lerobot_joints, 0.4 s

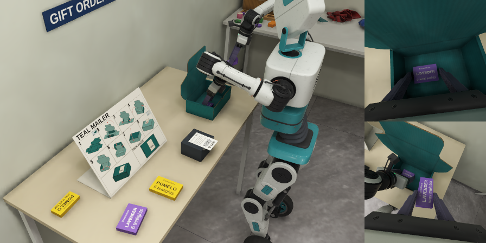R joints 146 46 -121 128 -68 70 58, 387 -161 241, 30 8 -95, 26 -97 0, 51. L joints 108 5 -121 106 -104 61 -77, 454 -7 37, 37 -1 -93, -4 -100 0, 94. Torso joints 381. Base. Camera -133 1454 1135, 35 -70 -62, -89 -45 0
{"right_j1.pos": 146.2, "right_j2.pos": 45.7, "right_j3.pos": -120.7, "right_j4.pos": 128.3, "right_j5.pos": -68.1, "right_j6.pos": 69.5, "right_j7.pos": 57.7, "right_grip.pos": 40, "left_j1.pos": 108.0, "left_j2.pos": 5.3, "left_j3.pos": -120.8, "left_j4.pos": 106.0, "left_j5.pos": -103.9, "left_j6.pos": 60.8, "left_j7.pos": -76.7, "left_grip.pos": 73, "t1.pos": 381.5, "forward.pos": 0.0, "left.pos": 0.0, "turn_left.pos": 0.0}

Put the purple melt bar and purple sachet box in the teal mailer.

{"right_j1.pos": 146.3, "right_j2.pos": 45.5, "right_j3.pos": -120.6, "right_j4.pos": 128.2, "right_j5.pos": -67.9, "right_j6.pos": 69.6, "right_j7.pos": 57.7, "right_grip.pos": 32, "left_j1.pos": 118.6, "left_j2.pos": 12.2, "left_j3.pos": -114.7, "left_j4.pos": 110.9, "left_j5.pos": -92.4, "left_j6.pos": 65.9, "left_j7.pos": -82.3, "left_grip.pos": 89, "t1.pos": 380.8, "forward.pos": -0.1, "left.pos": 0.0, "turn_left.pos": 0.0}
